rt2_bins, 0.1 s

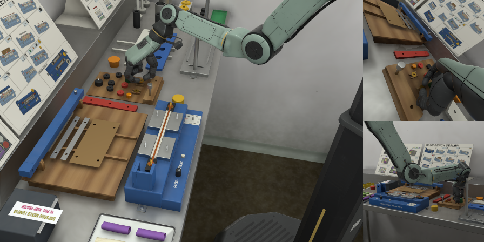R 621 240 22, 0 0 -100, 33 95 0, 3, tips 22 39 129, 25 69 131, 8 54 78, -13 51 70. Base. Camera -379 912 855, 57 -50 -65, -63 -77 4

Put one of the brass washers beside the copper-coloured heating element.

0 126 129 131 128 128 128 255 128 128 128 128 128 128 128 128 128 128 128 128 128 128 128
